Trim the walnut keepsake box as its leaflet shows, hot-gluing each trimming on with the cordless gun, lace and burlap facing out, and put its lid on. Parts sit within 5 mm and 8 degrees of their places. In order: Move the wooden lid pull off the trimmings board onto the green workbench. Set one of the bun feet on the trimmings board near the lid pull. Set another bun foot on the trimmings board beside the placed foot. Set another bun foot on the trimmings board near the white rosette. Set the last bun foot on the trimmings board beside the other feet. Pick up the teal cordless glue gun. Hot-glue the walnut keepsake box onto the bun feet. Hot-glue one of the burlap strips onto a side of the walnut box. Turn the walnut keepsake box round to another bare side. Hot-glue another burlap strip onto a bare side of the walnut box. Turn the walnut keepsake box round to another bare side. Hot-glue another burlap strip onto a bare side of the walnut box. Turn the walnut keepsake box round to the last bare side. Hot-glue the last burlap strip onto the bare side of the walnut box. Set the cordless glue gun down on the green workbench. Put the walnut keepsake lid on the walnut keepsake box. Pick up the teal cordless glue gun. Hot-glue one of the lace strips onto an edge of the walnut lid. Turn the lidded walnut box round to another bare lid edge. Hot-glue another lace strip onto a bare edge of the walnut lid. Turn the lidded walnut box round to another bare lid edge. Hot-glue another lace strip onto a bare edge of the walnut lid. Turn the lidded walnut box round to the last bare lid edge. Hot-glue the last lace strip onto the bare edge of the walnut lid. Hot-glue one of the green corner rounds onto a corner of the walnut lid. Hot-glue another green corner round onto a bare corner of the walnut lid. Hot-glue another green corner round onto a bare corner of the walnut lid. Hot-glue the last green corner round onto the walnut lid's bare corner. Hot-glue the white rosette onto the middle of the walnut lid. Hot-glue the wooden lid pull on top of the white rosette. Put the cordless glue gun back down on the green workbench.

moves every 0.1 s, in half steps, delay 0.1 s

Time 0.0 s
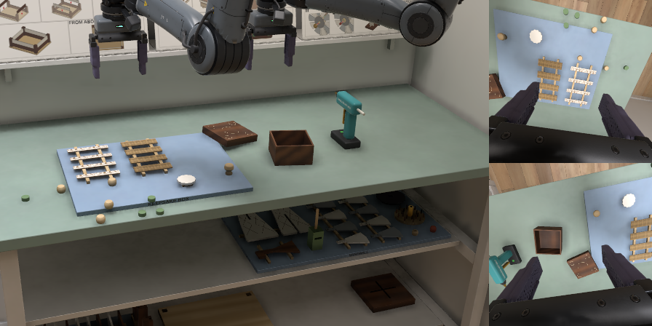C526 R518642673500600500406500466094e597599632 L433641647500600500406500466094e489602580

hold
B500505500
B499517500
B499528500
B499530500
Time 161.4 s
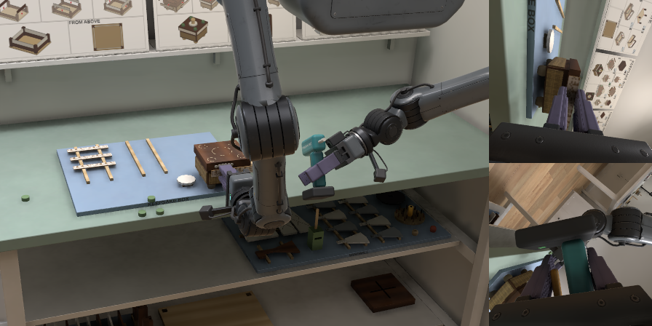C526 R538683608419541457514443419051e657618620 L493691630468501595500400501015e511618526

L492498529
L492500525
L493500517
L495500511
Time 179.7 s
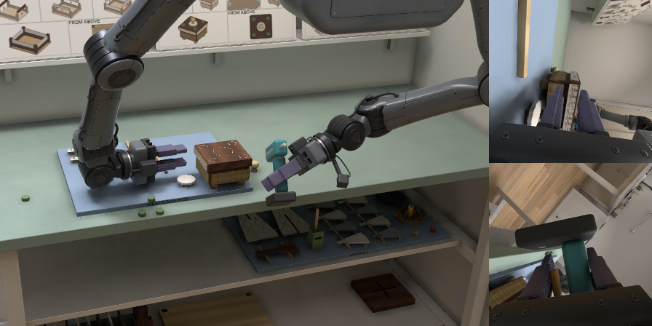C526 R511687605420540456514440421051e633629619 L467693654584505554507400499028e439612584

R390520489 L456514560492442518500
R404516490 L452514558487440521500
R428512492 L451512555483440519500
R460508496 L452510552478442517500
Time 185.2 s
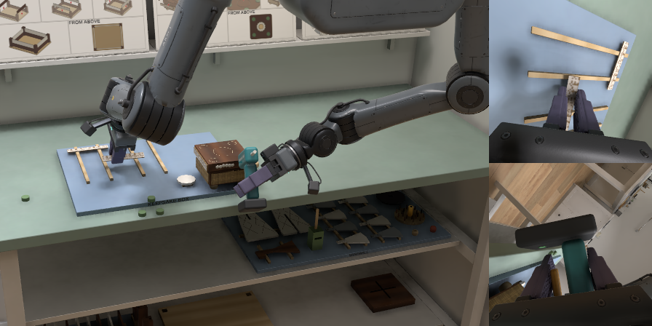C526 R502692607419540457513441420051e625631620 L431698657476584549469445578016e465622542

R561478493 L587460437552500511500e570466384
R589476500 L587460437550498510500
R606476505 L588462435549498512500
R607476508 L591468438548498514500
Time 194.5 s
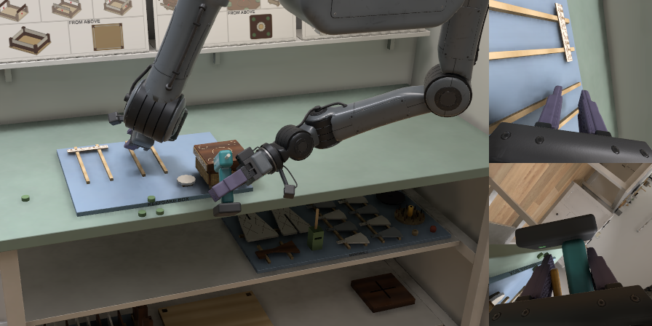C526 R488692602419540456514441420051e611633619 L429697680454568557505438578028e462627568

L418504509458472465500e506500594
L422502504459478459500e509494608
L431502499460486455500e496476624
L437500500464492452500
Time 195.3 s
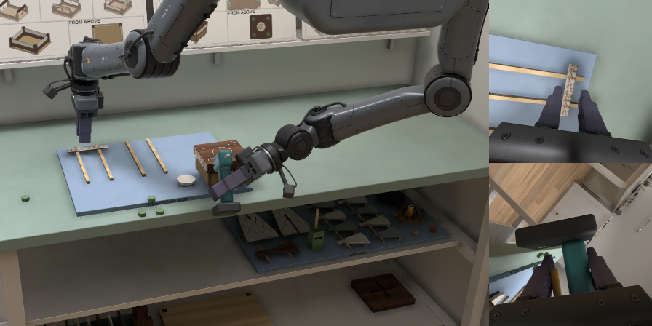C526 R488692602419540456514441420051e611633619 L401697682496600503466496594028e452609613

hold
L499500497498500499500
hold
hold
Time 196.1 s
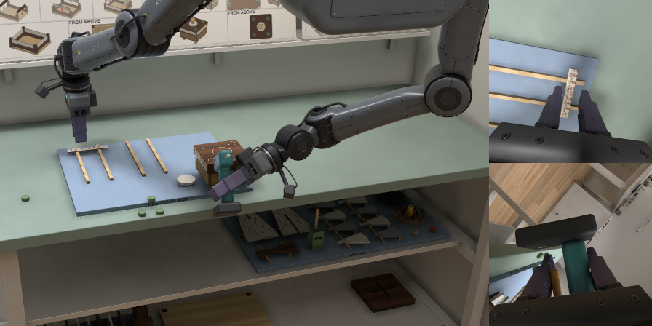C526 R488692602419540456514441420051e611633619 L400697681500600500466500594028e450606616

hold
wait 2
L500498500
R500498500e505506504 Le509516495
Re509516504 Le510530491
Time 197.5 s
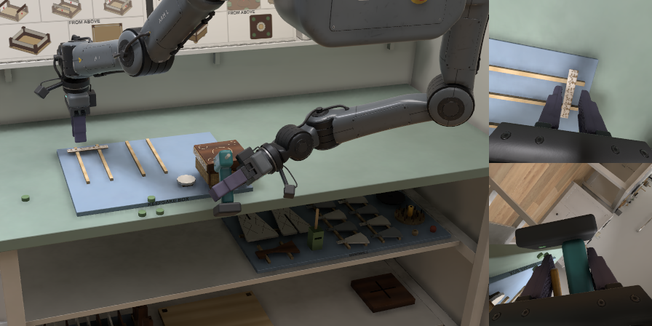C526 R488692602419540456514441420051e613638619 L400697681500600500466500594028e452615613

R498500504500500500490 L500508500
R498502506 L498518499
R498502506 L500528500
R498502504500500500490 L500536500
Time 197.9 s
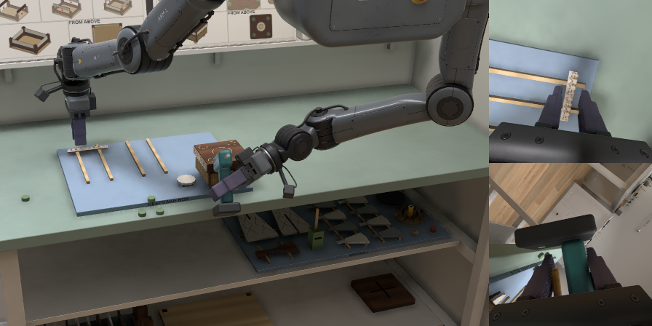C526 R487692603419540456514441420049e613638620 L400701681500600500466500594028e451613614

R503500503500500500490 L500532500
R507500505500500500490 L499518502500500500472
R513500505500500500490 L500508500
R521498507
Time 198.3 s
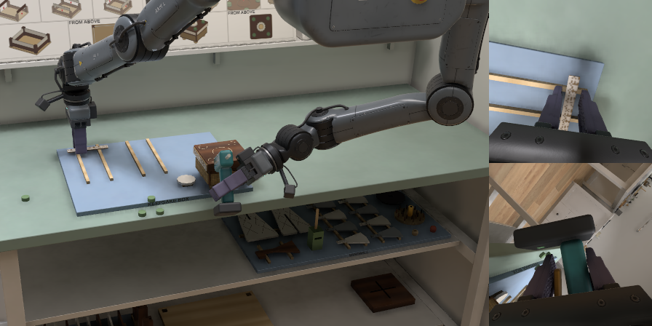C526 R489692604419540456514441420047e614638620 L400705681500600500466500594027e449609618

R527498509 L501504498
R528500512
R526500511
R521498507
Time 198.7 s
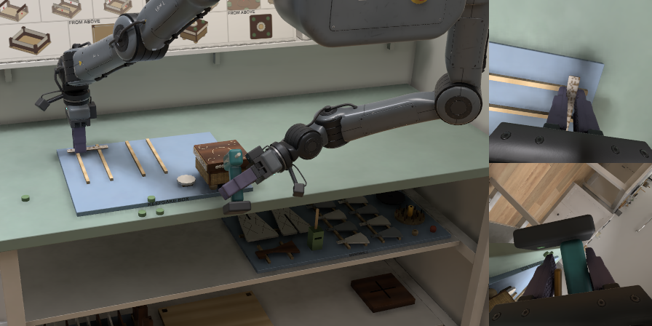C526 R495692606419540456514441420047e619638621 L400705681500600500466500594015e449609618

R512500503
R504500502
R502498501
R502498501
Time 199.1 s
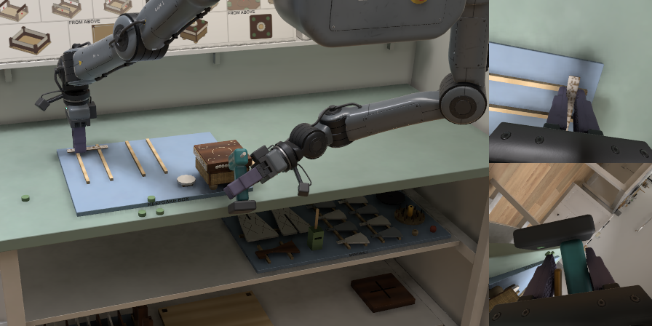C526 R496692607419540456514441420047e620637621 L400705681500600500466500594015e449609618

hold
hold
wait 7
R506500502500500500509 L501496498500500500509
R511500505 L503490499502500501500
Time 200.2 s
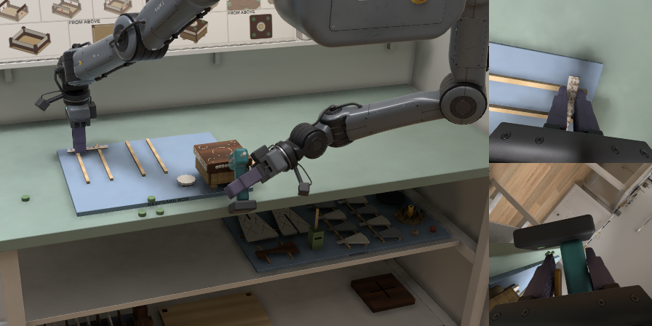C526 R497692607419540456514441420047e621637621 L400705681500600500466500594015e449610617

R517500505 L514484497507500505500
R521498507 L527484492513500510500
R520500504500500500509 L543490481522498516500e554582401
R512500503500500500509 L554494475529496519500e554576380
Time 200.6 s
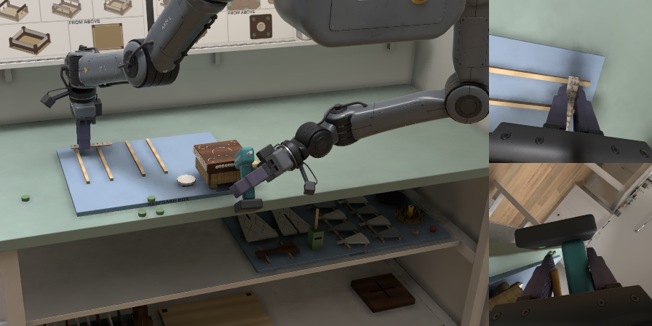C526 R501692608419540456514441420051e624637622 L405702679492599510466488593016e458624603

R506498502 L564494472533498520500e555564369
R504498502 L576488462539498521500
R503498499 L587478452544500520500
R506492490 L591470443545500521500
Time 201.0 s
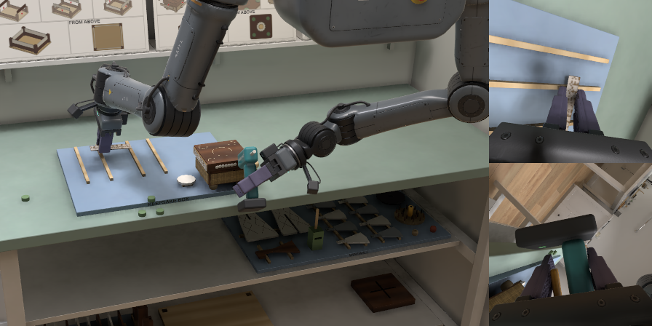C526 R502692609419540456514441420051e625637622 L421699671477590536469458585016e470635570

R515486485 L589462442544500518500e546488337
R543482490 L590458440543502516500e552476355
R573478496 L590458440542502513500e558466370
R597476501 L589460437542502513500e563460385
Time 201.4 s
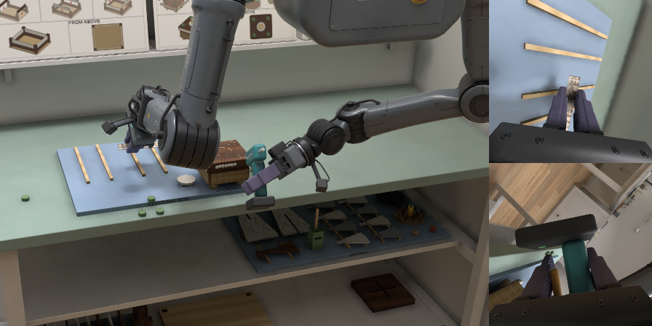C526 R511688606419540456514441420051e635634620 L441690658467571562476430567016e481631538

R606476505 L586460434540502512500e568454398
R604476506 L586462434540502512500
R593478506 L590466436541502511500
R563486505 L592476434541502511500
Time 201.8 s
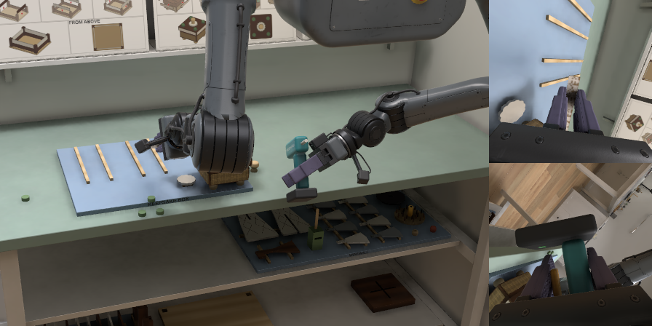C526 R534683608419540456514441420051e655625620 L460682644463546581484411543016e496620519

R531494504 L593486437540504512500
R508496501 L594500442540504512500
R502498501 L595516449538504512500
L594536461534506512500
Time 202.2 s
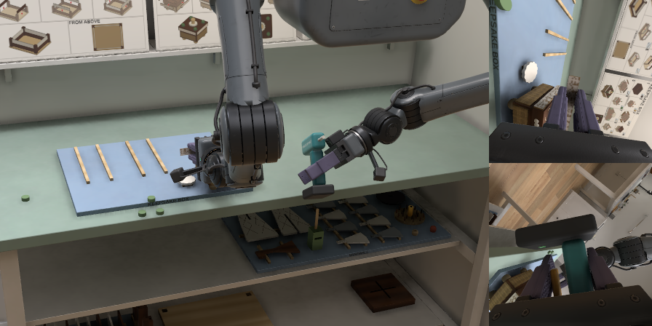C526 R538682608419540456514441420051e659622620 L481681631463517591493402516016e506614513

L582550474528506512500
L557544489520506508500
L532530496511504505500
L512514498504502502500
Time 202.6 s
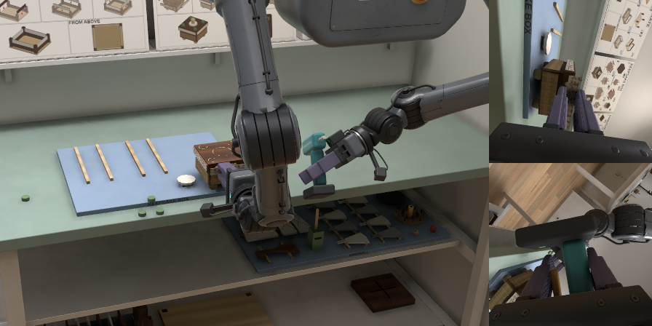C526 R538682608419540456514441420051e659622620 L494690628466500594500400500016e511619521

L503506499
hold
hold
L500498506500500500490
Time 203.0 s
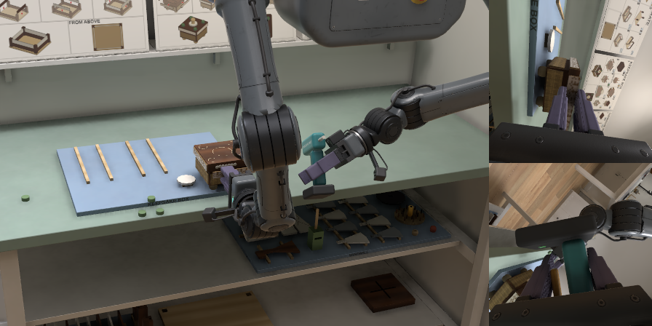C526 R538682608419540456514441420051e659622620 L495691628466500594500400500016e512620522

L496498514
L494498524
L491500531
L492500529
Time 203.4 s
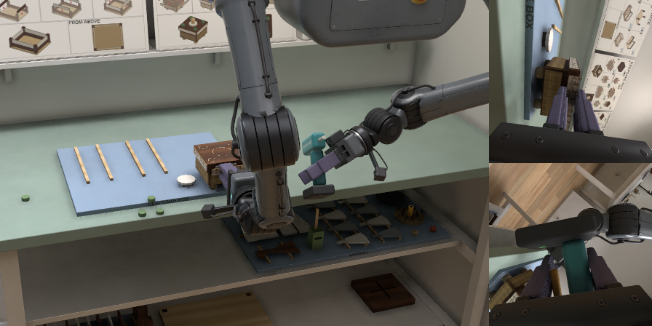C526 R538682608419540456514441420051e659622620 L493691632466500594500400500016e511622524

L493500523
L496500516
L496500509
hold
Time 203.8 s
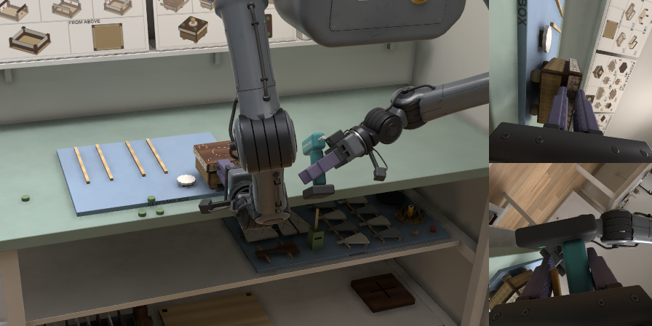C526 R538682608419540456514441420051e659622620 L492691636466500594500400500015e510623526

L498500504
hold
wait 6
L501500498
L502500496
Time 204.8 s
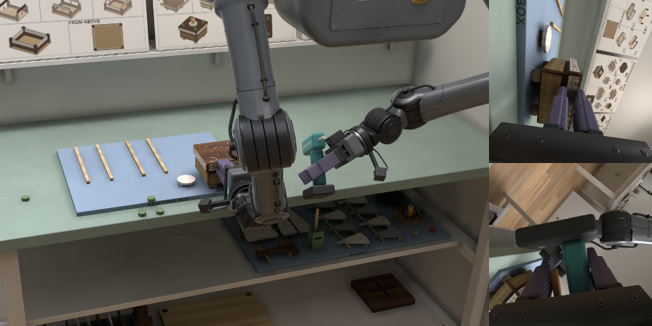C526 R538682608419540456514441420051e659622620 L492691636466500594500400500015e510623526

L502500494
L503500493
hold
hold
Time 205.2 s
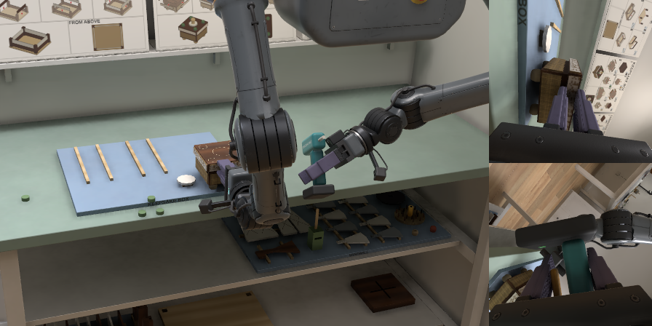C526 R538682608419540456514441420051e659622620 L493691635466500594500400500015e510623525

hold
L501500498500500500510
hold
hold
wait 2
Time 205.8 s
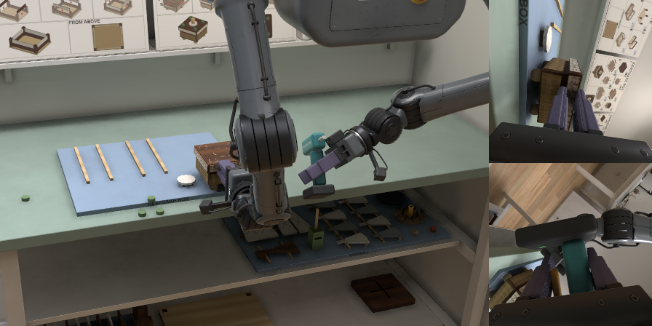C526 R538682608419540456514441420051e659622620 L493691635466500594500400500025e510623525

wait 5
R497498501
R487494510494502500500
R470488520485504500500
R444480540472508499500 L500500494
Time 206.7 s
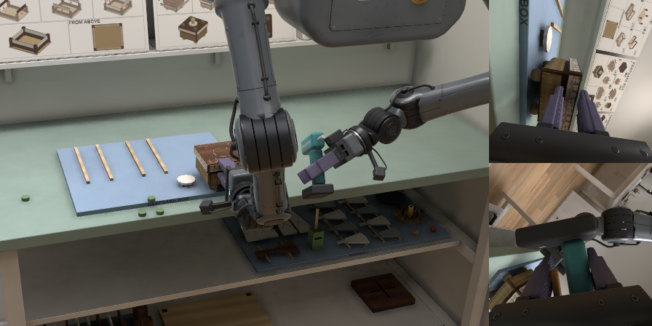C526 R536681609419538456513438422051e656624621 L493691635466500594500400500025e510623525

R422472552460512498500 L502500486
R410466560453512498500 L498502473496506498500
R407464563453514498500 L490508466490512494513
R403464566453514498500 L469516470479524487500
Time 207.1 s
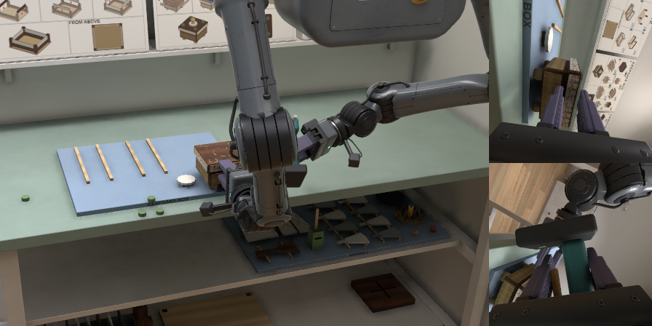C526 R519675621415525453506417444051e639632627 L493691631469503595499400502025e507620520

R404464564451514499500 L454520476470534483500
R403464566452514500500 L444520483462538482500e379462458
R411466563455514499500 L445520486456538482500
R434474550464510498500 L451518488450536484500
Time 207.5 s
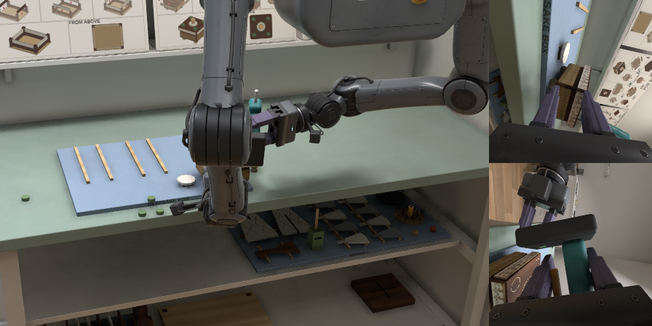C526 R497667635411509456501403477051e618636632 L483696625495529596489405528038e482612511

R454482533477506499500 L453516489449534487500
R478490517489504500500 L459514489447530491500
L462512488444528494500
L464510487442526498500
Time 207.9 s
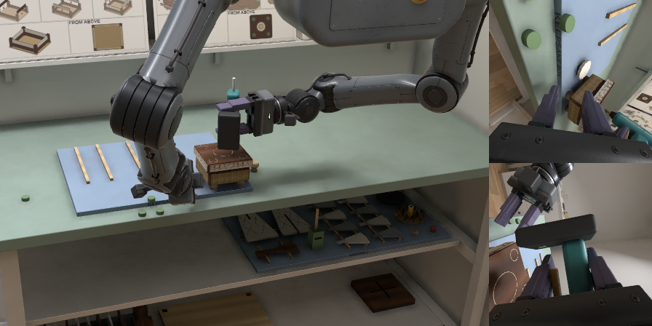C526 R489664641409503459500400493051e612636633 L473699623520563575493424565038e455604515

L462508486442524504500
L466508484442520510500
L468508478443516517500
L470508474446512525500
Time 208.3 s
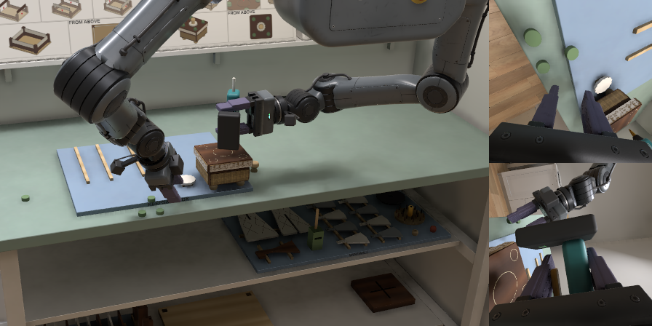C526 R489664641409503459500400492051e612636633 L465701619526589537508459591038e437601530

L470508472450506531500
R500500500 L478506476461504531500
L485506483471502527500
L493504491484500517500
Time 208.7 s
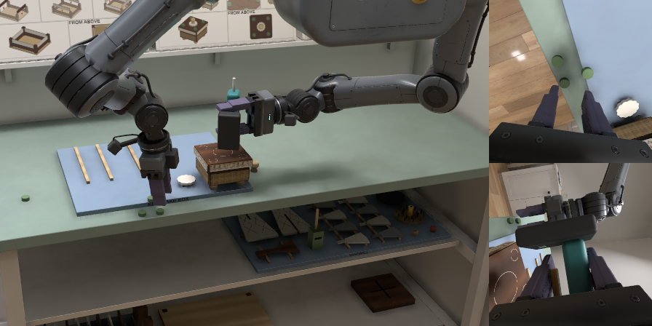C526 R489664641409503459500400492051e612636633 L458702613505600505518494598038e435607543

L501502498
L503502499497500501500
hold
L504502502
